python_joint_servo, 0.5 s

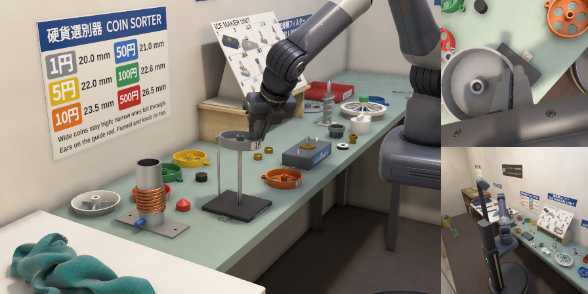R joints -55 41 82 -33 61 -64, 423 332 183, 38 -28 -88, -68 -73 -6, 2. Torso joints 518. Base. Camera -29 1482 586, 41 -85 -33, -90 -43 -1
arm.servo_j([-0.956, 0.719, 1.434, -0.568, 1.072, -1.122])
arm.gripper.move(0.002)
torso.move(0.518)
base.move(0.000, 0.000, 0.000)

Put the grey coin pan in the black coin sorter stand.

arm.servo_j([-0.959, 0.827, 1.372, -0.559, 1.114, -1.145])
arm.gripper.move(0.000)
